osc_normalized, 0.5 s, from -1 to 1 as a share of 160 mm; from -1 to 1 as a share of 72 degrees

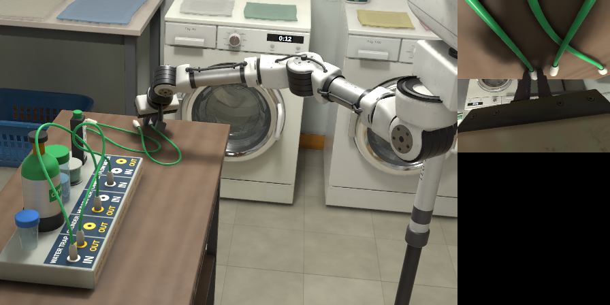R 770 -587 857, 14 -61 -78, 97 26 -2, 14. Base. Camera 894 1297 1735, -17 -87 -46, -99 16 5

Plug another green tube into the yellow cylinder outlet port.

[-0.079, 0.041, 0.350, 0.038, 0.008, -0.024, 1.00, 0.000, 0.000, 0.000]
